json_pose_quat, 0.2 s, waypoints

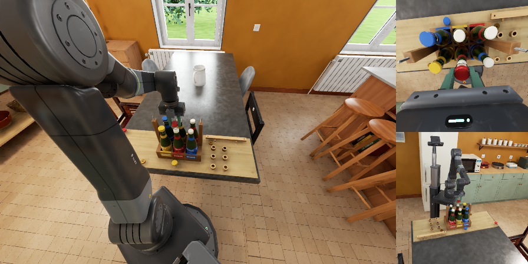R 282 -342 297, 0 0 -100, -82 -58 0, 34. Base. Head -49 48. Camera -118 -61 763, 44 -50 -74, -75 -66 0
{"arm": {"position": [0.282, -0.342, 0.297], "rotation": [0.000, 0.888, -0.460, 0.000], "gripper": 0.034}, "base": [0.000, 0.000, 0.000], "head": [-0.853, 0.838]}

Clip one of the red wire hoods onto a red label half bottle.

{"arm": {"position": [0.282, -0.342, 0.279], "gripper": 0.022}, "head": [-0.850, 0.837]}
